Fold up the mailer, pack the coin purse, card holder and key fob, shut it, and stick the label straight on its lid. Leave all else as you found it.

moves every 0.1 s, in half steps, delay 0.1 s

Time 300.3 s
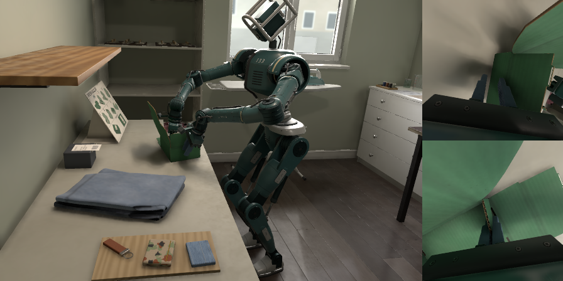C519 R455644646483599500490498600002e483568715 L479633596461587530468456584025e563569541

R506512501501498508500 L498502498511498505500
R506518501498498514500 L500502496523498511500
R506522501501498510500 L498496498531498514500
R506524501 L492490499532496516511e533508490
L487488505526494515500
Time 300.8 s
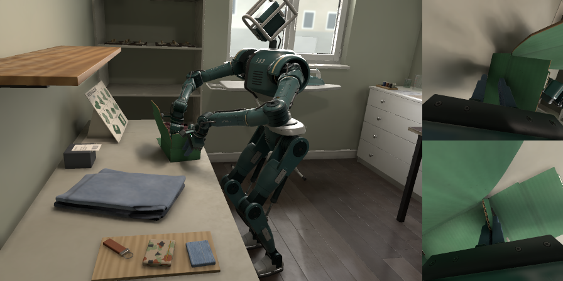C519 R455645646476597498490500600002e483569717 L479633596454577544471441575025e570571539

R506524503 L483486510516494514520
L477484523507494511500
L474486533495494507506
L475490539484496502500
L476496547474496499500
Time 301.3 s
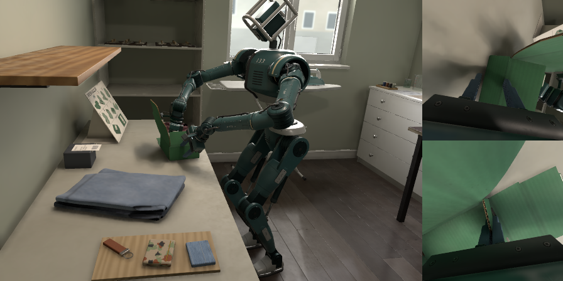C519 R454645647478597495491503600002e483569719 L476631596445572544472435571047e569571539

L476502546468496496500
L483512524466494494500
R511516495504496497500 L491512507476496497500
R511508495507496495500 L496510502
R511504495507496491500
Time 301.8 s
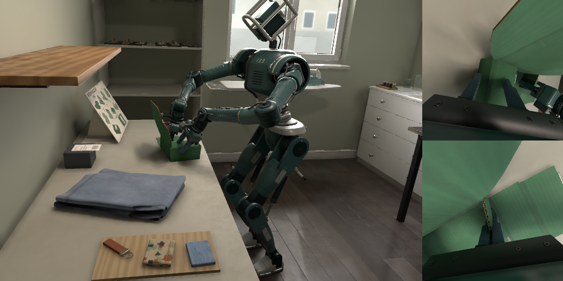C519 R454645647476597498491500600002e483569717 L473631603446580524469454583049e560573544

R508502497510496487500 L498508500498500498497
R504502500509498489500 L500506498
hold
hold
hold
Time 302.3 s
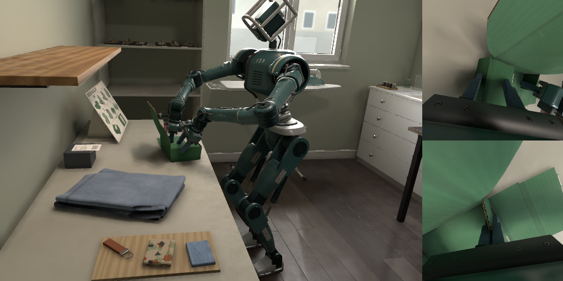C519 R455644646483598500490498599002e483569715 L472631603446581524469454583047e560573544

hold
L498514498474498495497
L496520498449496492494e441496535
L494524497442494493500
L495526495446494500490
L495528491457496507500
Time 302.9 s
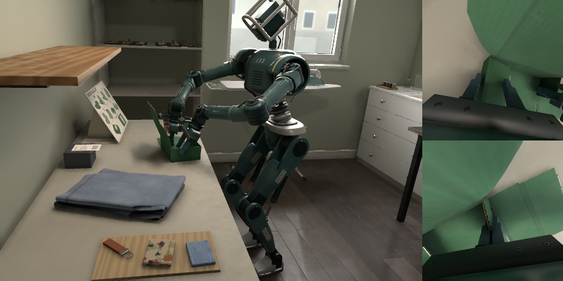C519 R455644646483598500490498599002e483569715 L472636603449586492465488593047e548573552

L497526492468498512483
L497522492476500513500
L497520494482500514490
L499516488479500510500
L504514484475500505490
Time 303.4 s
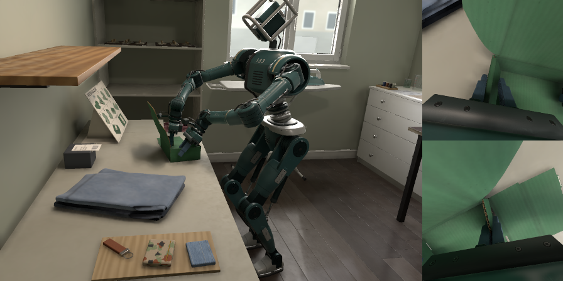C519 R455644646483598500490498599002e483569715 L471638601439574472465507594025e546577556

L504514484480498502490
L504514486486496498490e489500511
L504516486488494497490
hold
L503516488489494495500
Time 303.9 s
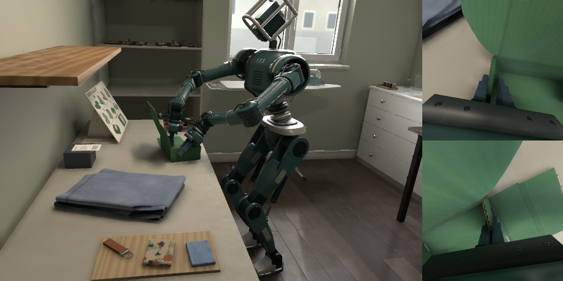C519 R455644646483598500490498599002e483569715 L471638600437572471466508594020e546576556

hold
hold
hold
L501512492496496498490
L501506492504496500500
L501504494506496501500
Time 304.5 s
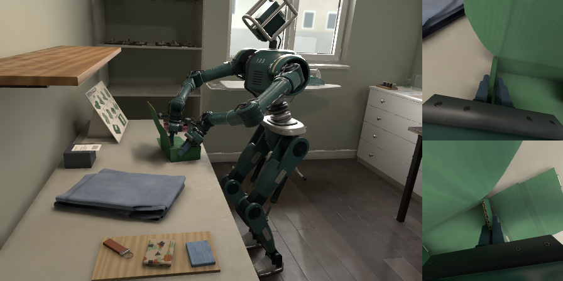C519 R455644646482598500490498600002e483569715 L472638600436572474466503594012e548577555

L500502498504496498500
L498502500502496498500
L498502500
hold
hold
R500500500500500500500 L500500500500500500500
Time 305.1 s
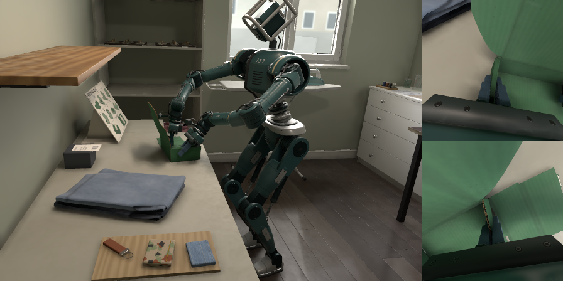C519 R455644646482598500490498599002e483569715 L472638599436573475464501593011e548577554

hold
hold
hold
hold
R498502504502502500500 L498500498498500498500
R495502505 L498498498496498498500
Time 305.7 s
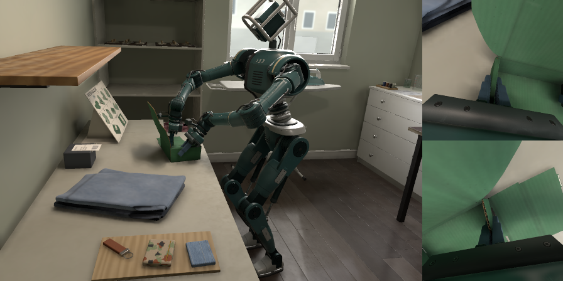C519 R455644646483599500490499600002e483569716 L472638599436573475464500593011e549577554

R495502505502502500500 L500498498496498498500
R497502506
hold
hold
hold
L501510494491498495500
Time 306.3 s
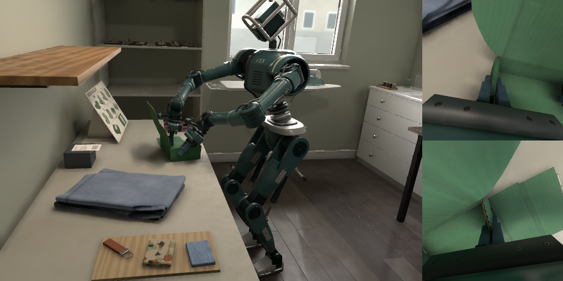C519 R455644647483599499491499600002e483569716 L472638600437573475464501593011e548577554

L503518494485498492500
L503526494483498492500
L505536493485498492500
L505548493
L505554495495498495500
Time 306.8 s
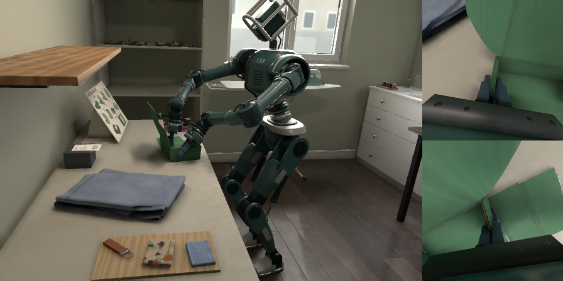C519 R455644647483599500491499600002e483569716 L471640599438572468465511593014e546578558

L505554495
L507550495495496493500
L507550495
L507548495495496493509
hold
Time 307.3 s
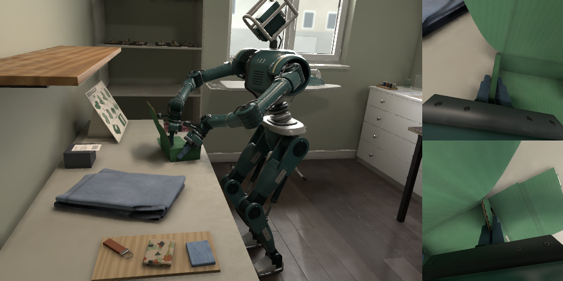C519 R455644647483599500491498600002e483569716 L471642599438572469465511593014e546579558

L505542495492498497509
hold
hold
hold
hold
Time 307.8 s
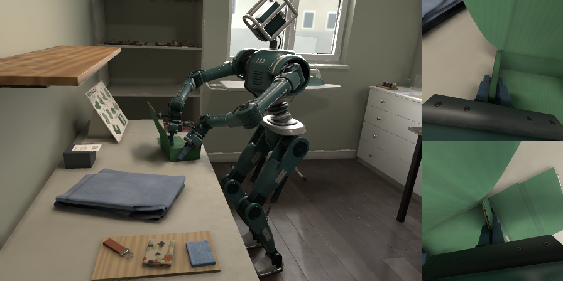C519 R455644647483599500491498600002e483569716 L472643599441575469466512593015e545579558

R498500500502500500518 L500532496501496506490
L500526498507498509500e510510497
R498498498 L500518500511500511493e513506492
R500498498500500502519 L498514500507500511494
R503492492494492503500 L498512500501500510495
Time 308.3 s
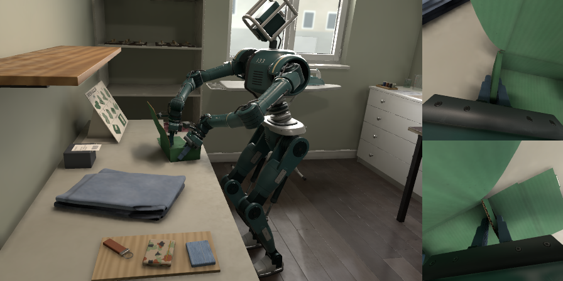C519 R455644647483599501491498600025e483569716 L472643600439576476464501593010e548578556

R504488486487482507521 L498512498497500508495
R504486484483478510500 L500512498495500507495
R506488483483476510521
R504488484483476510500
R504488482483478510500 L498514498497500506500
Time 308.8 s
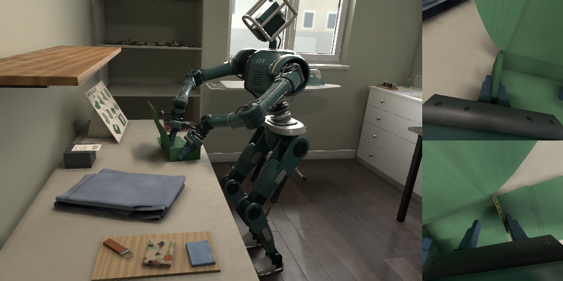C519 R457640643476596483471510595065e483568723 L472642600438575476464500593009e548578555

R509490477477488507500
R512492469473498507500
R506496464479502506500
R495498459487502507500
R480500461e496500469
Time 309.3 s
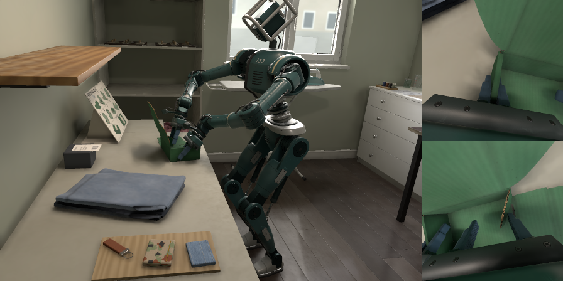C519 R458638636471589465466524591065e484571726 L471643600439575476464500593009e548578555

R469502472498500502500
R476500485
R495498495500500500460
R517478508500500500460
R536458520500500498460
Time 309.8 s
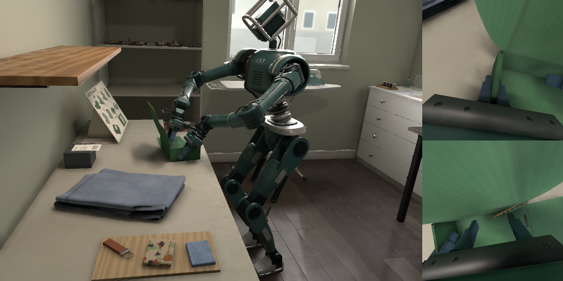C519 R455637631470588464466525590059e483570723 L472643600439575476464500593009e548578555

R536450535510498487460
R531452544519494476460
R524454549524492471463
R522458549524492471500
R514474532517494480500
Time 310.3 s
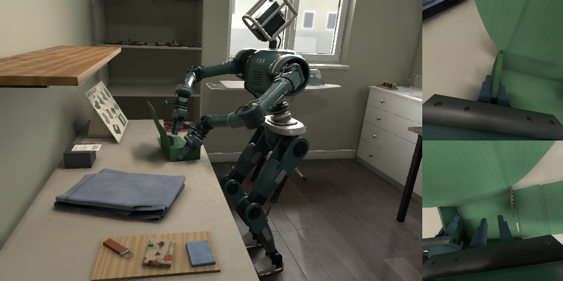C519 R464623643489597477466518592010e482561729 L471643600439575477464500593009e548578555

hold
hold
hold
hold
hold
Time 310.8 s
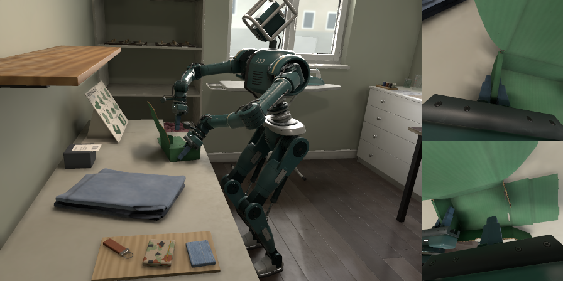C519 R465622645493598479465517592000e482560729 L471643600439575477464500593009e548578555

R500500500
R502500498
hold
hold
hold
R534504536503500494500e506492535
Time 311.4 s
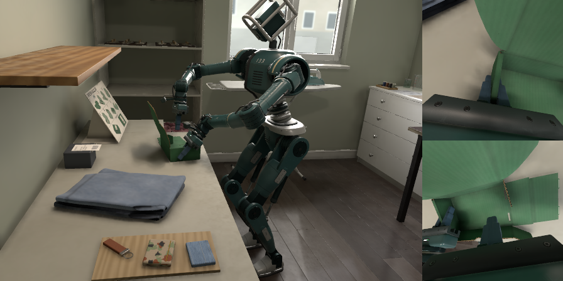C519 R465622644493598479465517592000e482560729 L471643600439575477465500593009e548578555

R568508571507500491500
R580510586507498491500
R577516582507498489500
R557538561507498491500
R534562538
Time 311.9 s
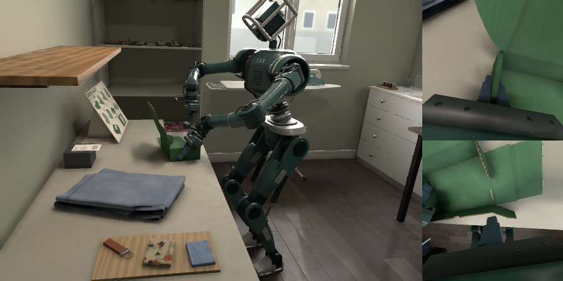C519 R484628664501599485465514593000e486560745 L471643600439575477465500594009e548578555

R503568525
R476556519e505512505
R448534512
R432512500
R432502476
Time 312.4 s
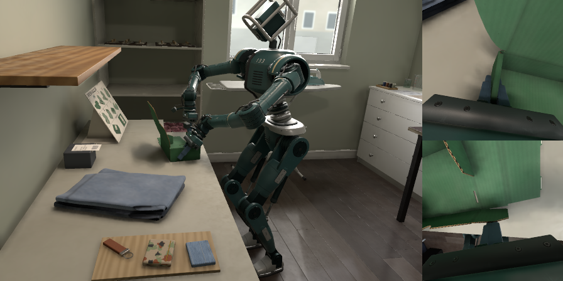C519 R473638667501599486465514593000e487563746 L471643600439575476464500593009e548578555

R443500453
R470500434
R497500427
R524500432
R543500445500500500500e491504455
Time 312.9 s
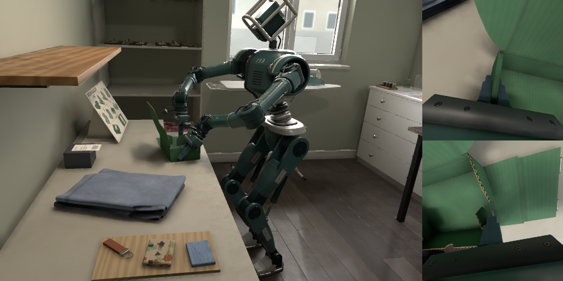C519 R471638650501599486465514593000e483566730 L471643600439576476464500593009e548578556

R534502466
R509494489
R485460504
R468426514498500500500
R457434537487500494500
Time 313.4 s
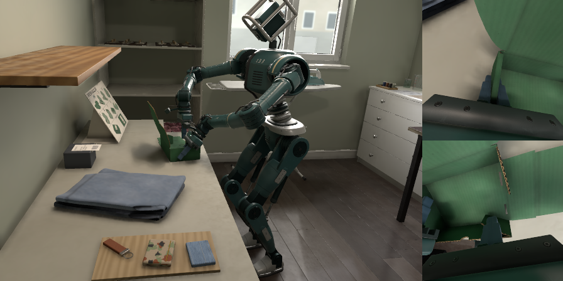C519 R471629649501599485465514593000e482562729 L471643600438575477465500594009e548578555

R452468563473500487500
R448496582464500484500
R445508592462500483500
R444514594462498483500e545512580
R444514594462498483500
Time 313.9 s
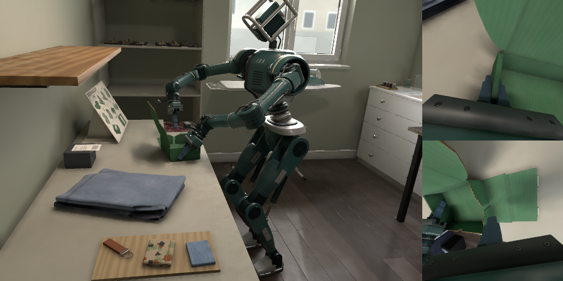C519 R458626670515589456469547583000e492563754 L471643600439575477465500594009e548578555

R445514592462500483500 L500510498
R451522587464500484500 L500508498
R467552560475498489500 L500506500
R484576534487498494500
R495556511 L498506500
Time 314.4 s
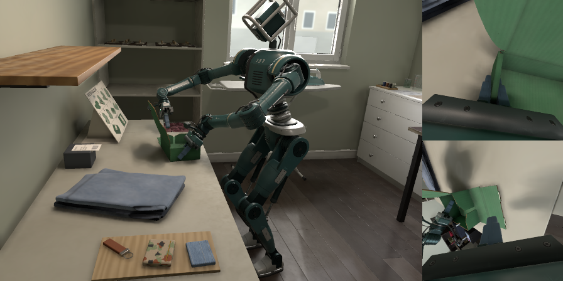C519 R447638689525571434475571566000e496572756 L471642600438575476465500594009e548578555

R498522504
hold
hold
L500506498509500507500
L500506496519500512500
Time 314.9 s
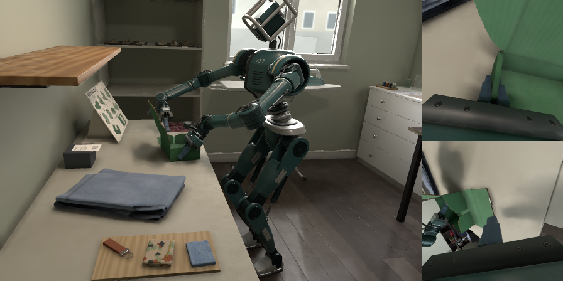C519 R447639689525571434475571566000e496574755 L471642600437575478465497594009e549578554

L500506496525500513500
R502500496 L500506496523500513500
R506500483 L500506498513500510500
R512500467
R516500454e495496493
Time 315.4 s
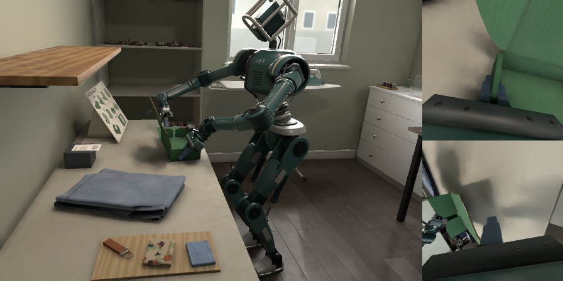C519 R448638685525571434475570566000e496574755 L472642599433573489465481592009e555579550

R519496446
R519484446
R518476450
R515472456 L500506500500500504500
R515474458 L500506502498500504500
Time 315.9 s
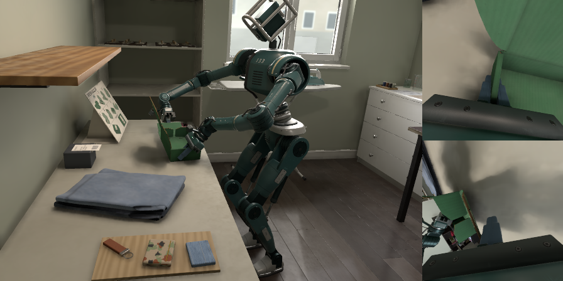C519 R453634671525571434475570567000e495573753 L472642599432573490465480592009e555579550

R512488465 L498508502488500501500
R510504471 L498508504478500495500e471500521
R509516475 L498508504472500495500
R509520475 L498508504472500495500
R509510475 L498520502
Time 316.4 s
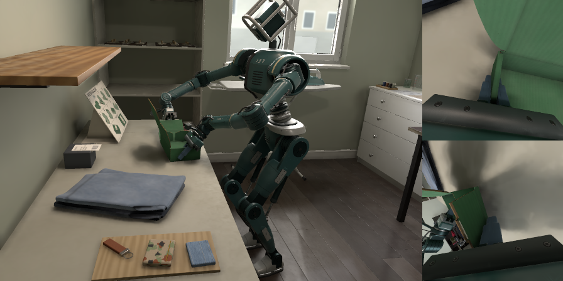C519 R456635664525571434475570567000e494574750 L471642600437575478465498593009e549578555

R509496473500500500510 L500530500494500503500
R509492473500500500509 L500530500
R507496475500500500522
R504490484e494490497
R501482492500500500525
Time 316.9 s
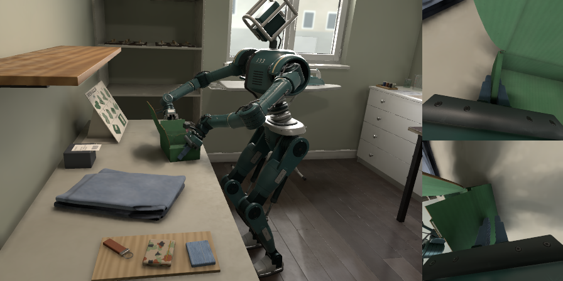C519 R458633659525571434475570567020e492574748 L471643600439576478465500594009e548578555

R499476492
R502478486500500500518
R503482478504500502500
R507494473510500503504
R510498465517498506500
